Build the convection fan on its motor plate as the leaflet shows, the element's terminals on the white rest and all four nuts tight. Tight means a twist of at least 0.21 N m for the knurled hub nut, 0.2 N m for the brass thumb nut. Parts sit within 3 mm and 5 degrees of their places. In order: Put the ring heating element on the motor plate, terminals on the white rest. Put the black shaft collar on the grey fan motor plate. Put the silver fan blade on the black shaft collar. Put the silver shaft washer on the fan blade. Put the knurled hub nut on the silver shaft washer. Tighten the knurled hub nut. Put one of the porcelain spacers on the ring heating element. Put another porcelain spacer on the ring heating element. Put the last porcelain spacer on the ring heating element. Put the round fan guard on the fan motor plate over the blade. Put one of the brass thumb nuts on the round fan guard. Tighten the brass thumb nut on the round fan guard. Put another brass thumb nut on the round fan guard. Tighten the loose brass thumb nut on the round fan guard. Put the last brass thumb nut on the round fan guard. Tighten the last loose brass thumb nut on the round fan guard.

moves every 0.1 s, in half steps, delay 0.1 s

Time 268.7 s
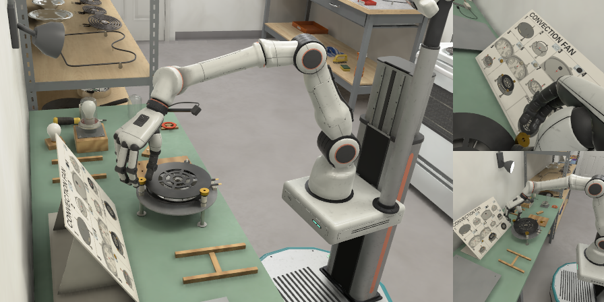C529 R454696558500600491440493420035t526538676i534595678m508595678r486557594l470555585e570614614

R503504506514500485500t496499500
R502500504507500493500t495499500
R501498501t496499500
hold
hold
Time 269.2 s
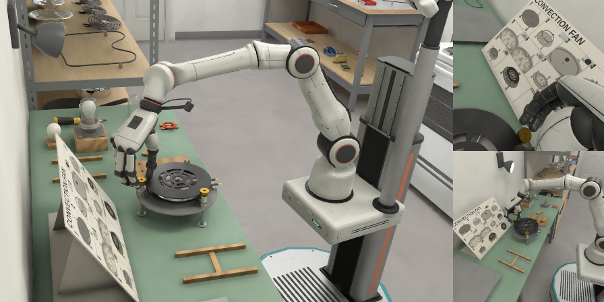C529 R455697559509600499440505420035t521538676i534595678m508595678r486557594l470555585e564617612

hold
Rt500502500i500499500m501497499
Rt500504500i500496500m501495499
Rt500504500m500495500
Rt500504500i500496500m500496500
R501500501t500504500i500496500m500496500
Rm500495500
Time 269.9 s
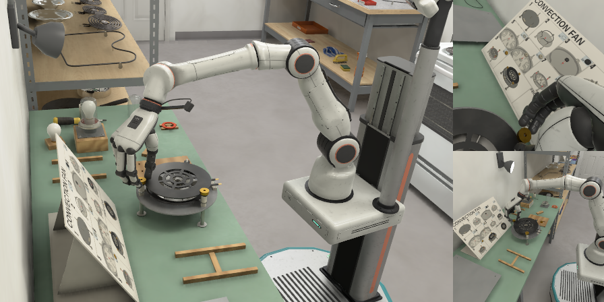C529 R455697559509600499440505420024t522544676i534590678m509588678r486557594l470555585e564617612

Rt500504500i500496500m500496500
Rt500504500i500496500m500501500
Rt500499500i500496500
Rt501510497i499496499m499494498r500500499l501501499
Rt502524492i498490496m499487495r500500496l501501496
Rt504535487i497484494m499482493
Rr500500496l501501496
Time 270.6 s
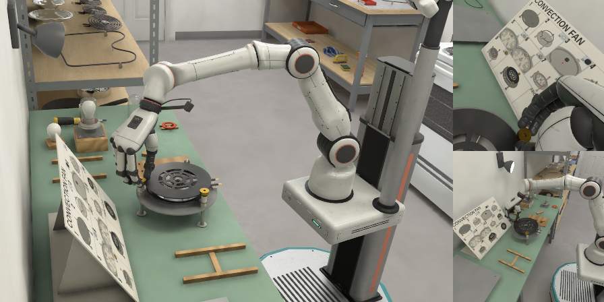C529 R455697559509600499440505420017t522547676i534586678m509585677r486558591l470556582e564617612

R503500500t504534487i497484494r500500496l501501496
R503502500500502500500r500501496
R503502500501516501500r500501496l500501497
R503502500504532501500r500501496l500501497
R503502500504540501500
